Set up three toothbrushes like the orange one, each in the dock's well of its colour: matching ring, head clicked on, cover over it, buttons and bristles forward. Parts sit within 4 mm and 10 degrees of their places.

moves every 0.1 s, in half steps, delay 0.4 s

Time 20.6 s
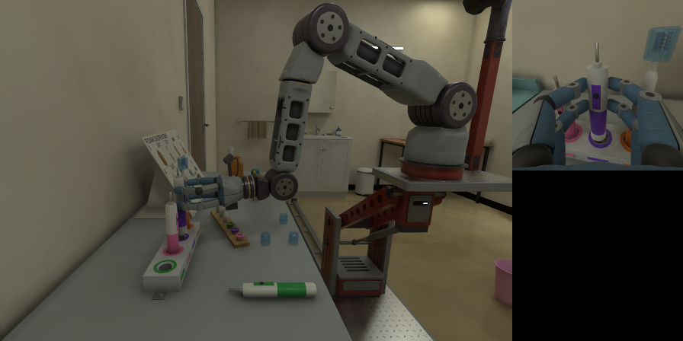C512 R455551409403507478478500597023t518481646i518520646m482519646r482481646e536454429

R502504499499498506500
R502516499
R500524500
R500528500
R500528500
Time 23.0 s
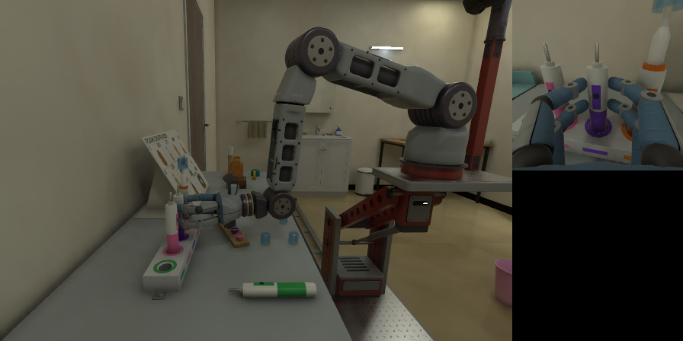C512 R455561409403504477477499597029t518478646i518523647m482522647r482478646e533465428

Rr500499500
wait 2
R515494503
R532488507499500496500
R546484508498500486500
R551482505499500474500
R556486498499500464500
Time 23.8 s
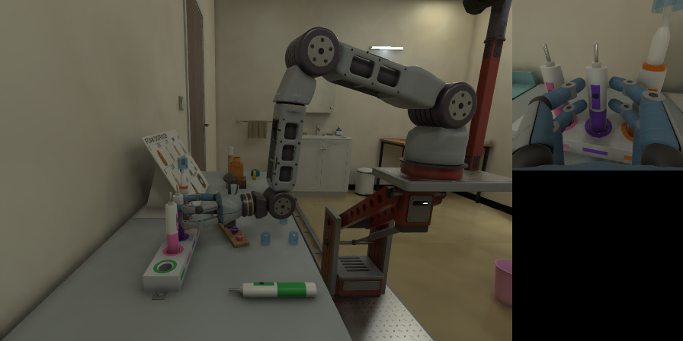C512 R456561409403504477477499597033t518476646i518524647m482524647r482475646e533465428

R556490489498498460500
R555496478497498459500
R552500469498498457500
R550504461499496459500
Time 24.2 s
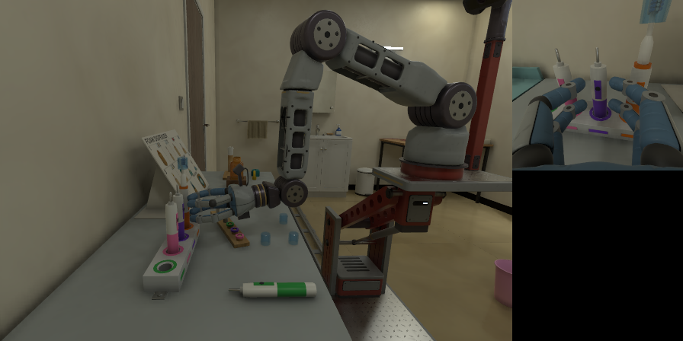C512 R466558410405519477477504597033t518476646i518524647m482524647r482475646e537452428

R549506459499496459500
R548512452501496457500
R546512449504496458500
R545514444504496458500
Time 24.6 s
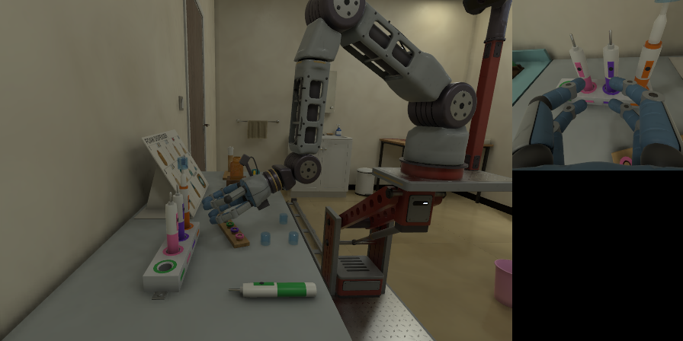C512 R477558404414545475478512597033t518476646i518524647m482524647r482475646e546437426

R545516444504496458500
R543520443507498458500
R541518440509498458500
R541520440512498459500
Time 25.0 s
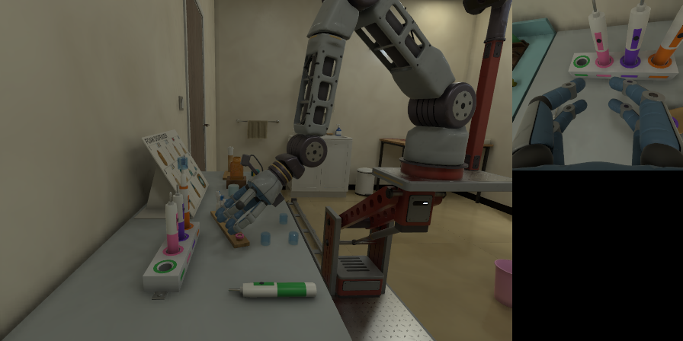C512 R487562394431568473479517596033t518476646i518524647m482524647r482475646e554428421

R538520442512500459500
R533522443514500460500
R530522446515502462500
R527520451518504462500
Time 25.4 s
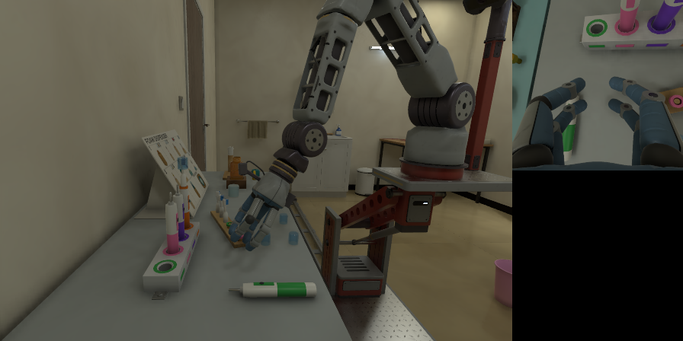C512 R496566382454586477483517597033t518476646i518524647m482524647r482475646e559426415

R524518457517504465500
R517516467516506466500
R510514478515508472500
R505508488513508478500
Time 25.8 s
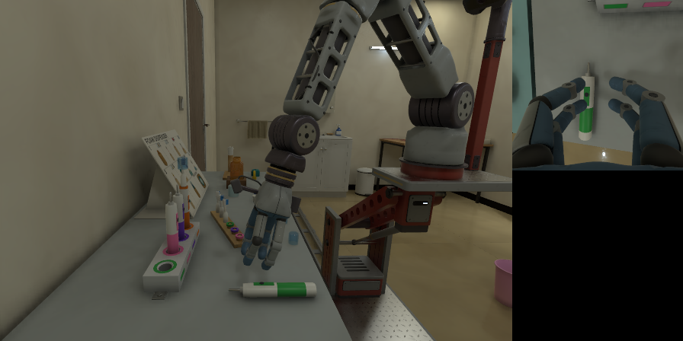C512 R503571372479597487489511599033t518476646i518524647m482524647r482475646e559430407

R503504495508504485500
R502502499504502492500
hold
hold
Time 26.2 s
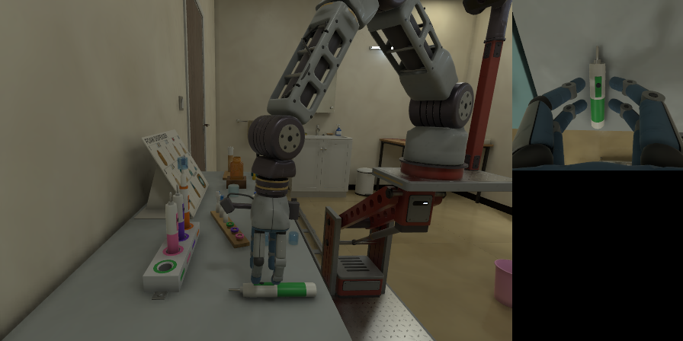C512 R506574367498600498495502600033t518476646i518524647m482524647r482475646e557438402

R498512501
R498524501
R498534501
R500534500
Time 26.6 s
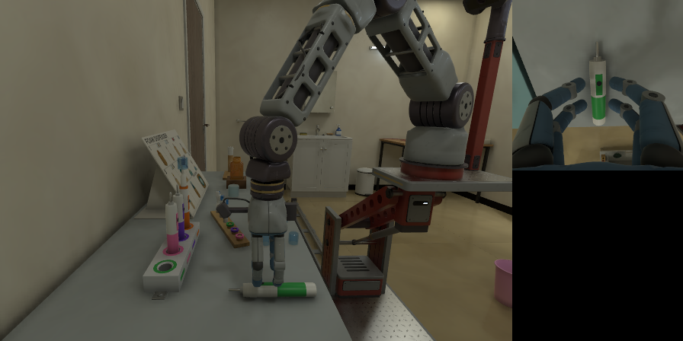C512 R506574367502600500496500600033t518476646i518524647m482524647r482475646e556439402

R500530500
R501524502
R500514500
hold
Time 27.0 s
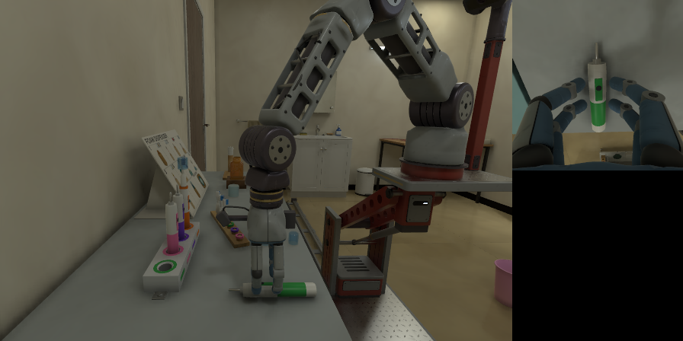C512 R506580367502600500496500600033t518476646i518524647m482524647r482475646e554443401

hold
R500500500
hold
Rt500503500i500496500m500496500r500503500
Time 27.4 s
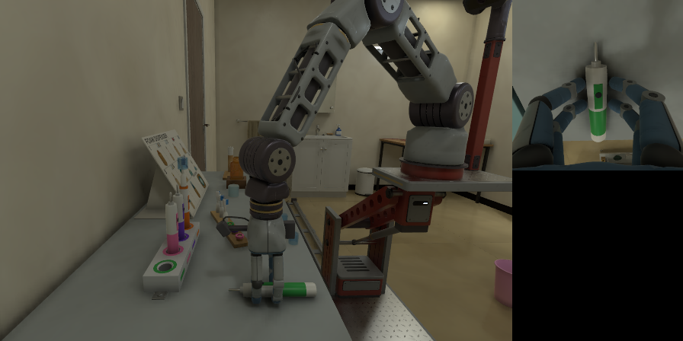C512 R506583367502600500496500600033t518476646i518524647m482524647r482475646e553445400

Rt500505500i500494500m500495500r500504500
Rm500495500
Rt500505500i500494500m500495500r500504500
Rt500501499i500497499m500498499r500501500
Rt500506498i500490497m500491497r500508498
Rt500512496i500482493m500484494r500516495
Rt500515494i500479491m500480492r500520492
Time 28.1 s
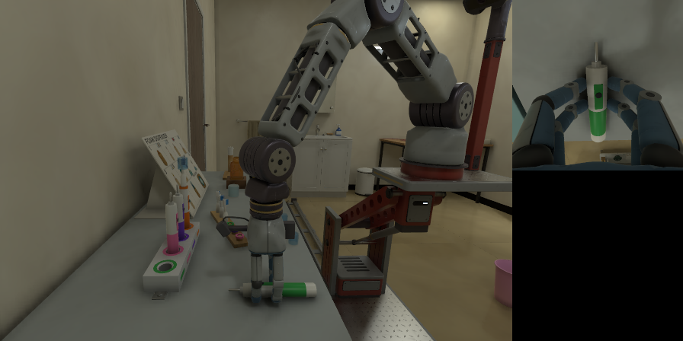C512 R506583367502600500496500600025t518479647i518521647m482520647r482478646e553445400

hold
hold
R500488500t500513495r500518493
R500474500497500503500
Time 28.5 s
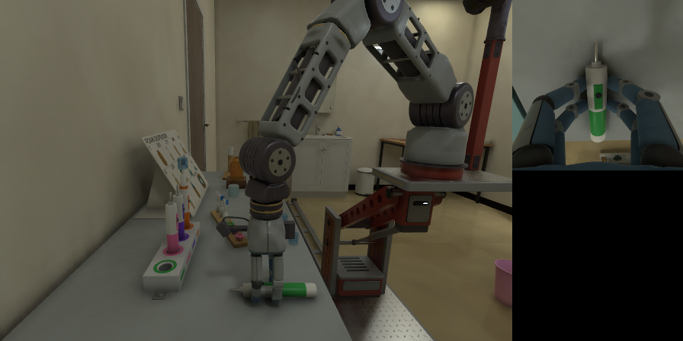C512 R506583367502600500496500600023t518480646i518519647m482519646r482480646e553446400

R498466501492500509500
R495466504484502516500
R487464506481504521500
R478460508479504525500
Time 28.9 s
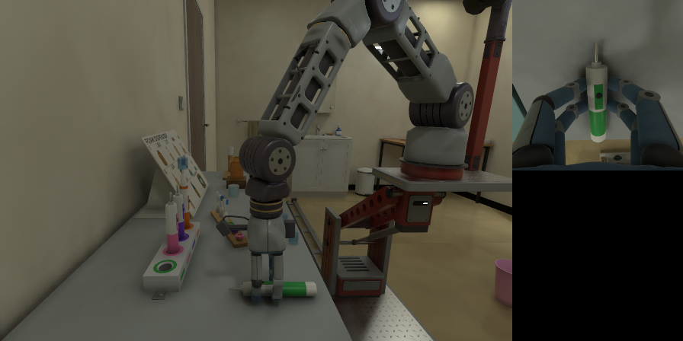C512 R506581367501600499496501600023t518480646i518519647m482519646r482480646e554444401

R471460506480506529500
R465462508481506534500
R462464508484506534500
R461466509487506534500
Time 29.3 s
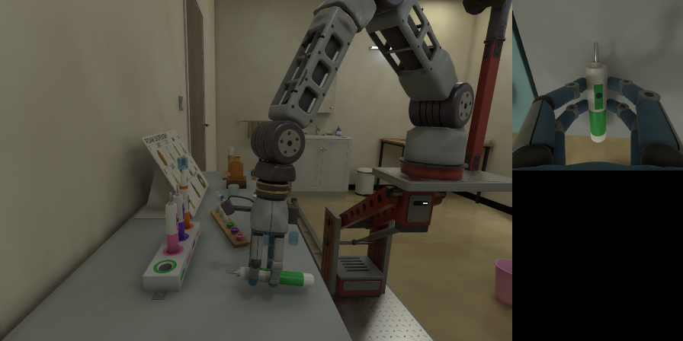C512 R503573368487598487497512599023t518480646i518519647m482519646r482480646e557434405

R457466507490506535500
R455468509494506536500
R454468510495508538500
R455470509498508538500
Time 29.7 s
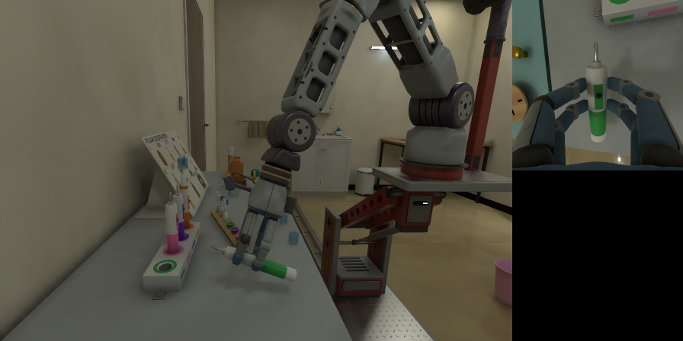C512 R495566369464590478497523597023t518480646i518519647m482519646r482480646e560428409

R455472509500508537500
R455476506501508536500
R455476506504510536500
R455478506505510537500
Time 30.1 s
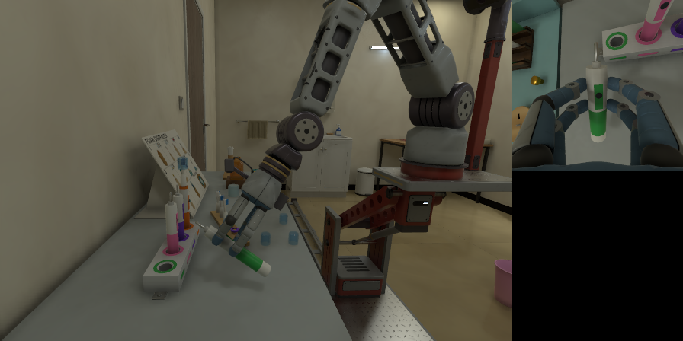C512 R485559371441577477495525597023t518480646i518519647m482519646r482480646e561427409

R457480507507510536500
R458484506507510536500
R460486505510510536500
R461488504511510535500
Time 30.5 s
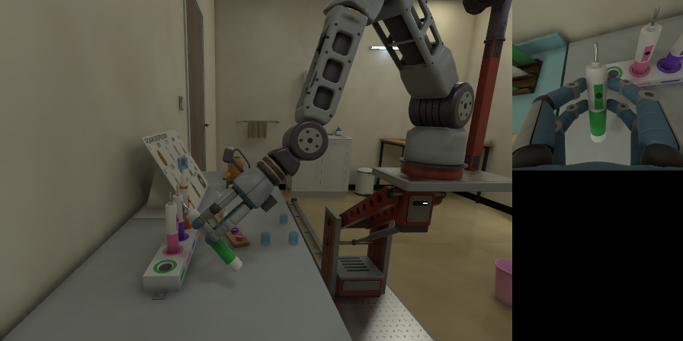C512 R476553372422560483495521598023t518480646i518519647m482519646r482480646e560431406

R464492504511512535500
R467496504511512535500
R470502504513514534500
R471504503511514532500
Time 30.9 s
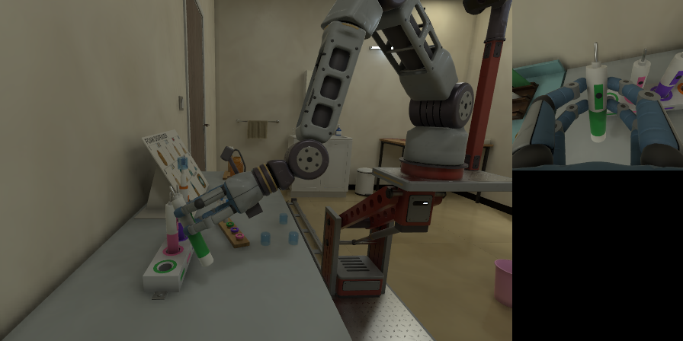C512 R467550374409540492497514599023t518480646i518519647m482519646r482480646e556439402

R477508501512512529500
R481510503511510525500
R487512500508510519500
R492512499506508513500
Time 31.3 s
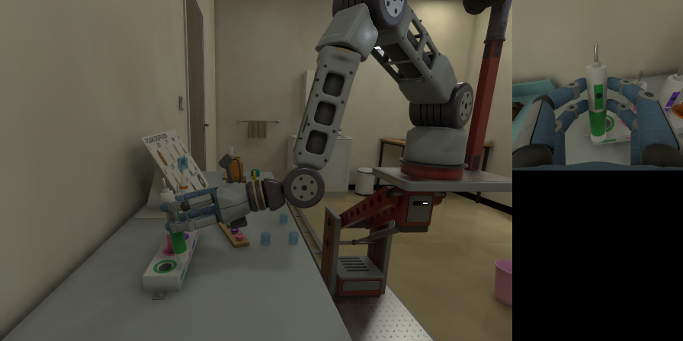C512 R460549375402518503504506600023t518480646i518519647m482519646r482480646e553451396

R497506500504504507500
hold
hold
hold
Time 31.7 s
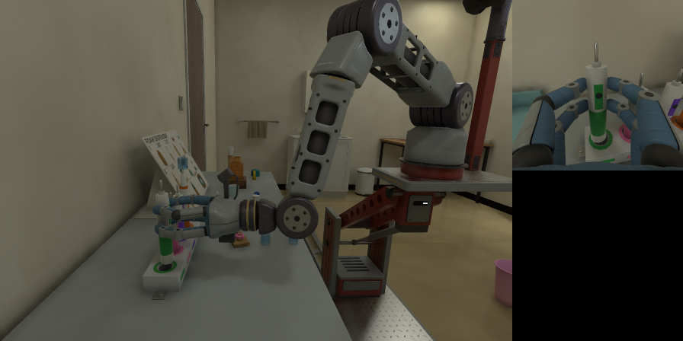C512 R457551375401503510510501599023t518480646i518519647m482519646r482480646e550462392

R498504504501502502500
R497512505501504502500
R498524504
R500530500
R500534500
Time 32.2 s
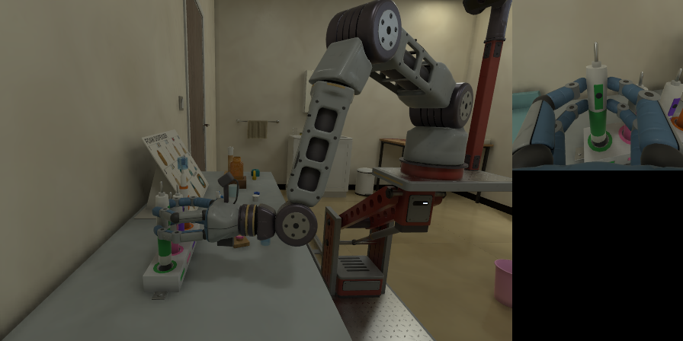C512 R457551376401502511511500599023t518480646i518519647m482519646r482480646e550464392

R500530500
R501528502
R500520500
R500512500
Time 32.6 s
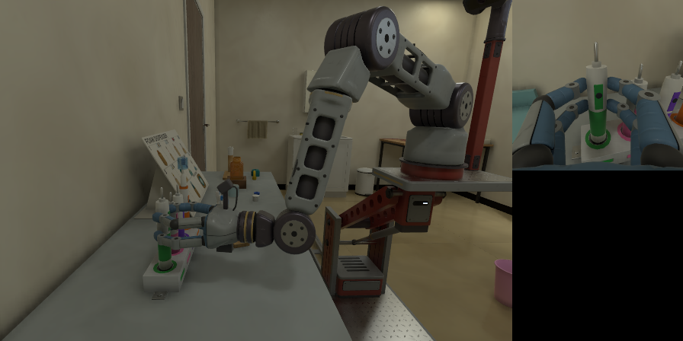C512 R457556376401501513513500599023t518480646i518519647m482519646r482480646e549469391

R500504500
hold
hold
R500500500t500507498i500489497m500490497r500510497
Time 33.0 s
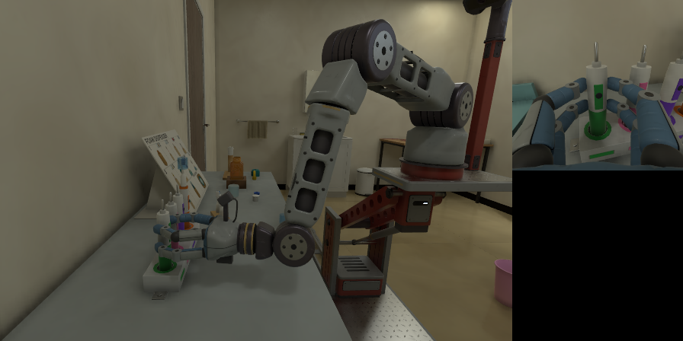C512 R457561376401501512512500599023t518480646i518519647m482519646r482480646e548473391

Rt500501500i500499500m500499500r500501500
Rt500499500i500501500m500501500r500499500
hold
Rt500499500i500500499m500500499r500499500
Ri500501500m500501500
Rt500498500i500502500m500502500r500498500
Rm500502500
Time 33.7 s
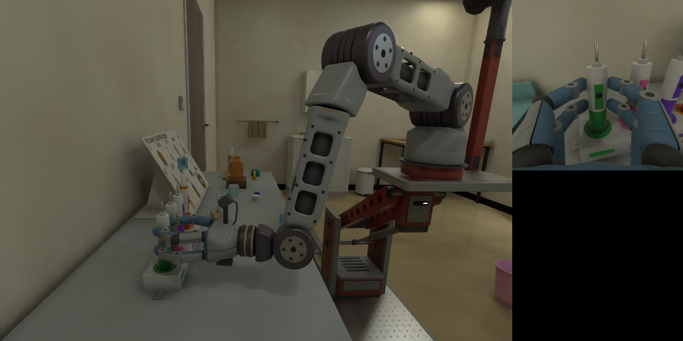C512 R457561376401501512512500599027t518479647i518521647m482521647r482478646e548473391

hold
Ri500502500m500502500
hold
hold
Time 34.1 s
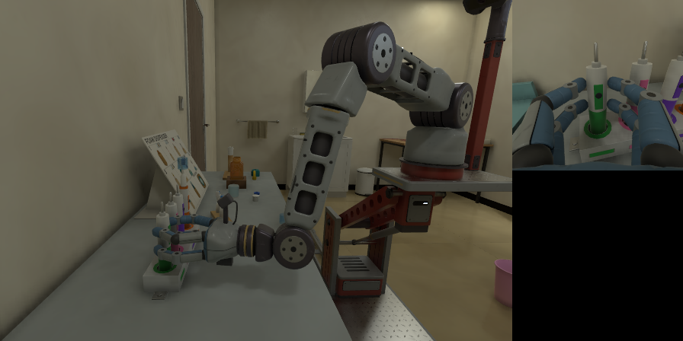C512 R457561376401501512512500599030t518477647i518523647m482522647r482477646e548473391

R514496498t500499500
R530492498
R545488507499504496500
R551492520498506491500
R554498546497512484500
R552506571496516480500
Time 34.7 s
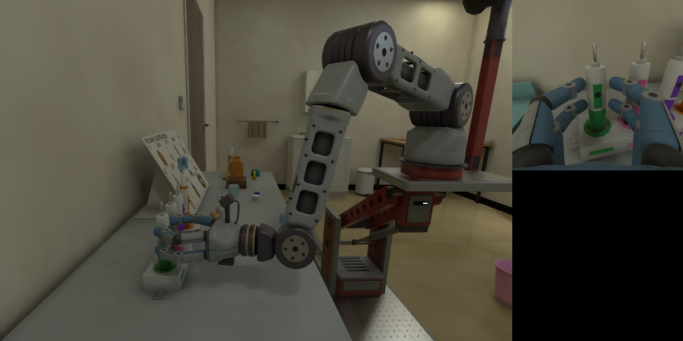C512 R459560376401501512512500599033t518476647i518524647m482524647r482476646e549471390

R549510587494520474500
R544514593493522472500
R542516598491522471500
R538518599491522471500
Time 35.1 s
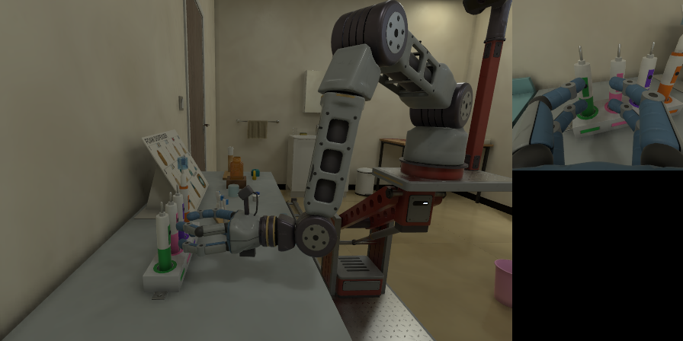C512 R470560385402511519519500598033t518475647i518524647m482524647r482476646e552462390

R536518600490522472500
R532520598490522472500
R529518591489520475500
R524518579489518478500
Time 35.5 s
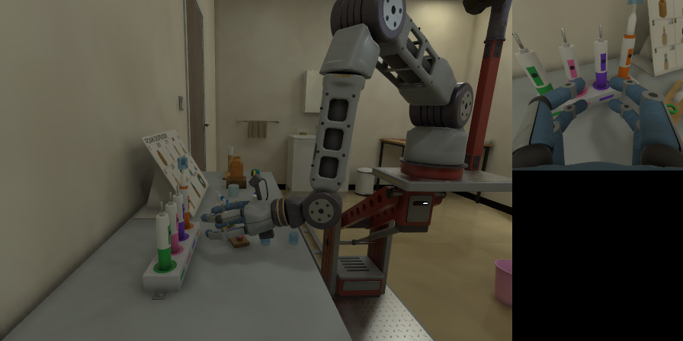C512 R479563404410531532533500594033t518475647i518524647m482524647r482476646e552452397

R517516558492514484500
R509514539495510488500
R504510520
hold
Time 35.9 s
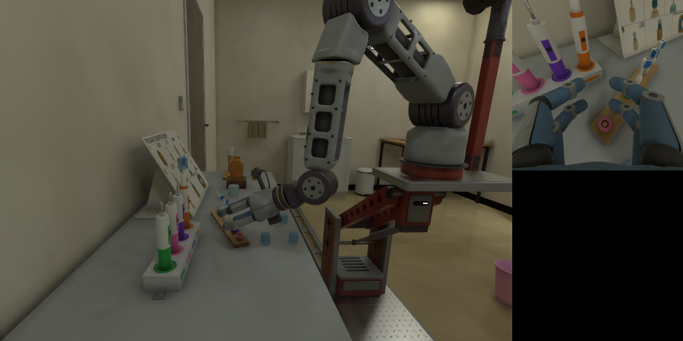C512 R486568423422548540546500589033t518475647i518524647m482524647r482476646e549445407

hold
hold
R494512502i500498499m500499500
R491524505t500506498i500490497m500491498r500508498
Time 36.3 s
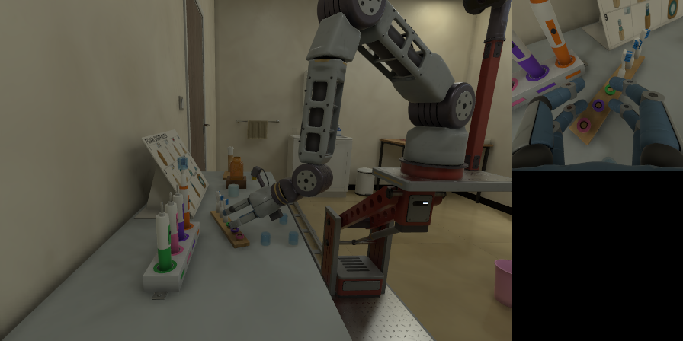C512 R487570429427553542550500587033t518475647i518524647m482524647r482476646e548444410

R490530506t500501500i500498500m500499500r500501500
R495526504t500503499i500495499m500495499r500505499
R497518503t500510497i500486495m500486495r500514495
Rt500500501i500500501m500499500r500500501
Ri500506502m500505502r500495502
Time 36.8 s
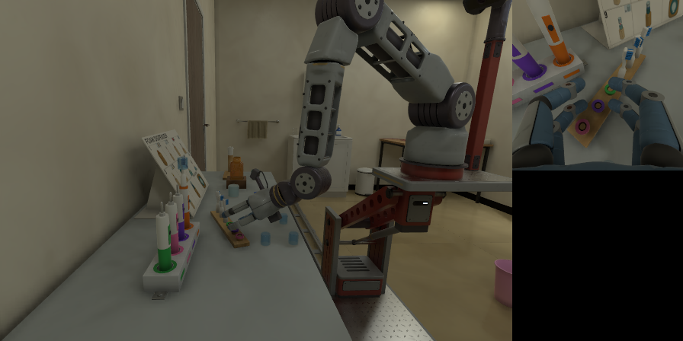C512 R486573429427553543550500587025t518478646i518519645m482520646r482479646e546447410

Rm500506502r500494502
Ri500505501r500497501
Rm500484496r500515496
Rm500482494r500518494
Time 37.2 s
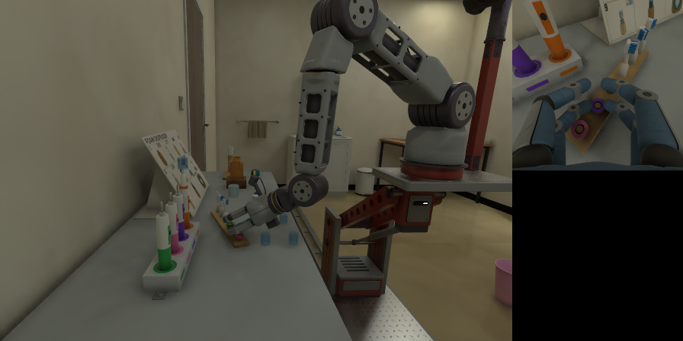C512 R485576430427553542550500587016t518482645i518514645m482518645r482482646e545449410

Rm500482493r500518493
Rm500482493r500517493
Rr500517493
Rm500483493
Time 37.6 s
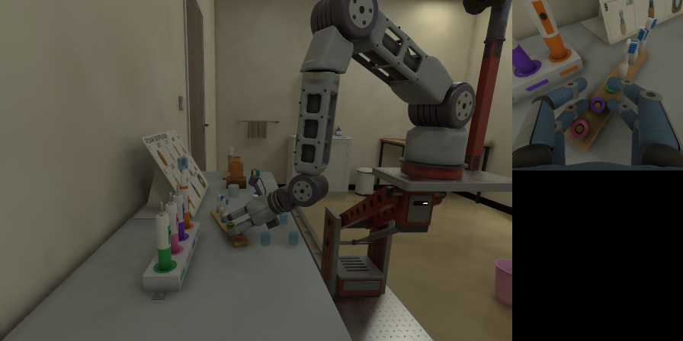C512 R485576430427553542550500587027t518478647i518521647m482517646r482483646e545449410

hold
hold
hold
hold
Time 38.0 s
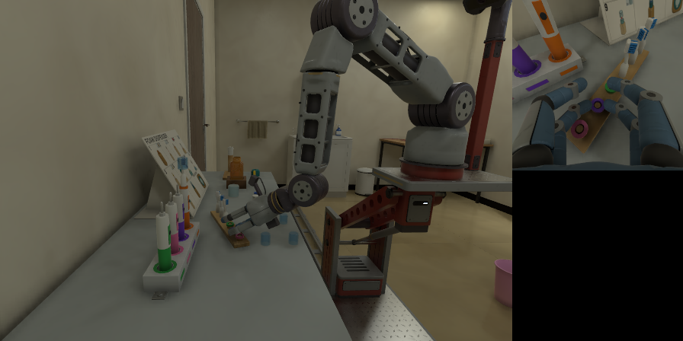C512 R485576430427553542550500587027t518478647i518521647m482516646r482484645e545449410

R499486498
R496472495
R487454487500496500500
R475446476500494500500
R465434467500490500500
R457426458500488500500
R452420454500486500500
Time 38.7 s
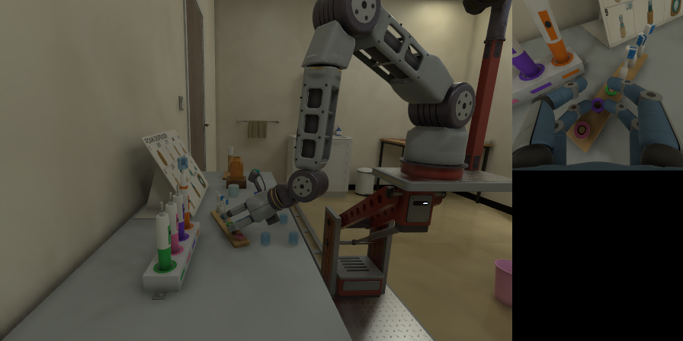C512 R484571429426553542549500587027t518478647i518521647m482516646r482484645e547445411

R449420451500486500500
R447422453498486501500
R449424454498486501500
R451432457500486500500
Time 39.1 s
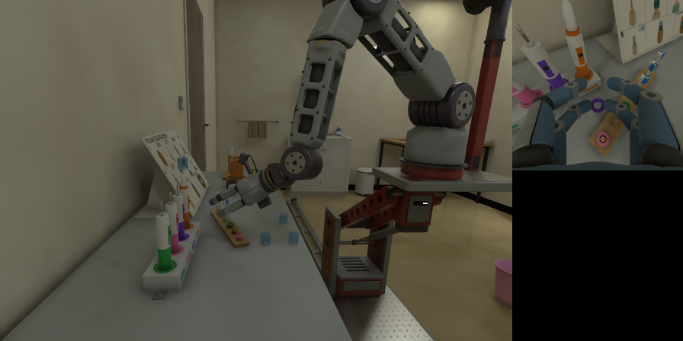C512 R476557421423553536542500591027t518478647i518521647m482516646r482484645e553435413

R456442463500488500500
R467460473500492500500
R476476484500494500500
R488488492
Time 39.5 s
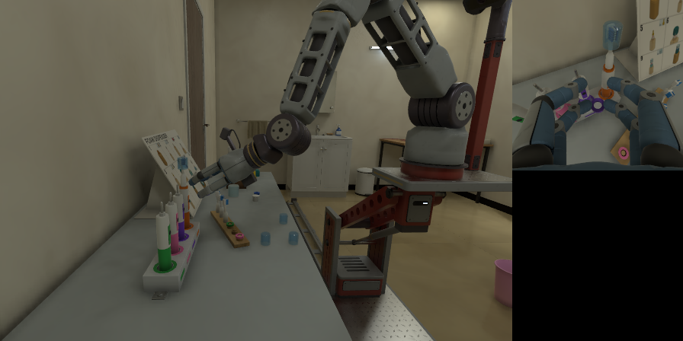C512 R466542411420553528533500594027t518478647i518521647m482516646r482484645e558427415

R496496498
hold
hold
hold
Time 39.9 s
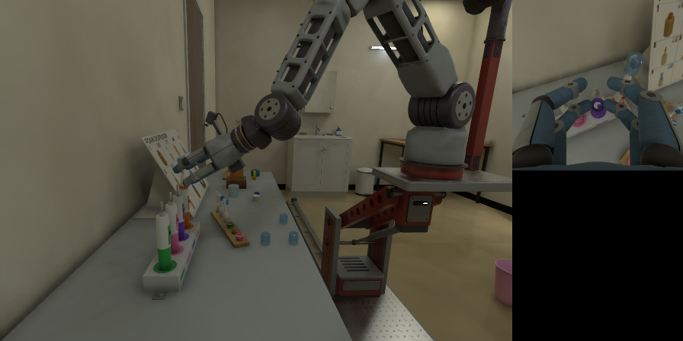C512 R460536407419553525529500596027t518478647i518521647m482516646r482484645e559425416

R484500506
R469500510
R461504512
R465510511
R476520509
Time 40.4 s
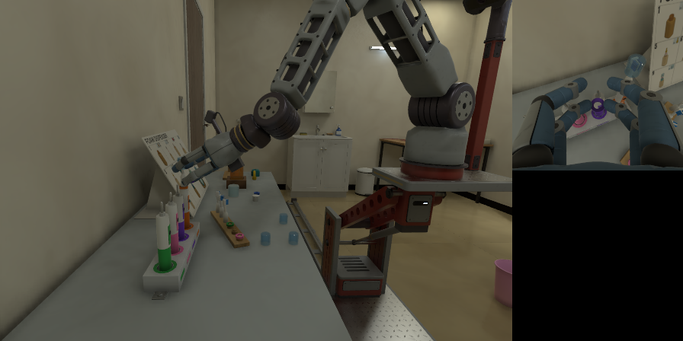C512 R459536407419553525529500596027t518478647i518521647m482516646r482484645e559425416

R490526503
R500530500
R502528499
R502520499
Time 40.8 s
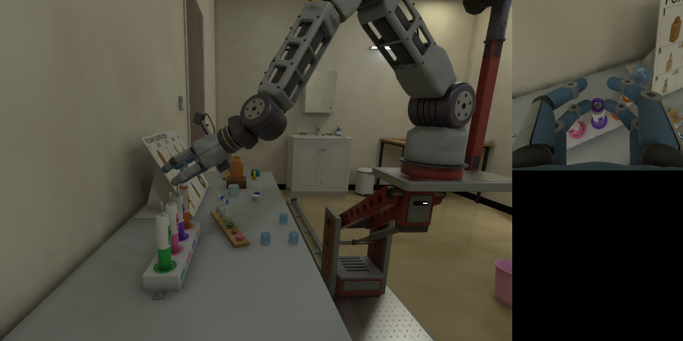C512 R452538410419553525529500596027t518478647i518521647m482516646r482484645e555429418

R500516500
hold
R500504500
R500500500
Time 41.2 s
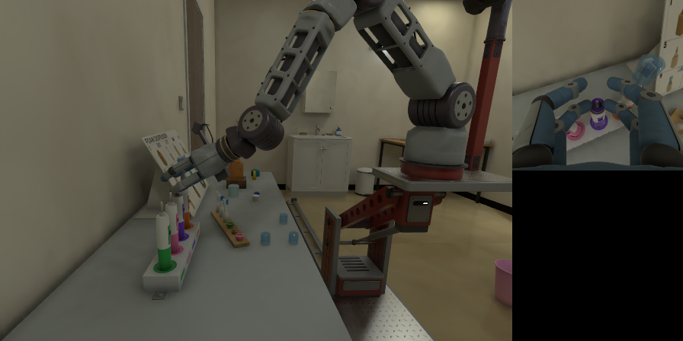C512 R453543410419553525529500596027t518478647i518521647m482516646r482484645e553432417

hold
hold
Rm500511500r500489500
Rm500509499r500491499
Rm500509498r500491498
